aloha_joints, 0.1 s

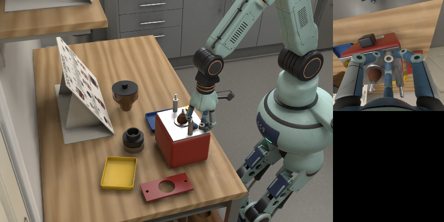R joints -6 11 121 -2 40 -38, 378 40 154, 0 -1 -100, 70 72 -1, 23, tips 0 -20 146, 17 10 146, -17 9 146. Torso joints 262. Base. Camera 895 928 1002, -31 -73 -61, -92 38 2
[-0.107, 0.186, 2.112, -0.034, 0.697, -0.669, 0.16, 0.000, -0.020, 0.146, 0.017, 0.010, 0.146, -0.017, 0.009, 0.146, 0.262, 0.000, 0.000, 0.000]

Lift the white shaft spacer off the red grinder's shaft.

[-0.107, 0.185, 2.112, -0.034, 0.697, -0.669, 0.23, 0.000, -0.024, 0.146, 0.020, 0.012, 0.146, -0.021, 0.012, 0.146, 0.262, 0.000, 0.000, 0.000]
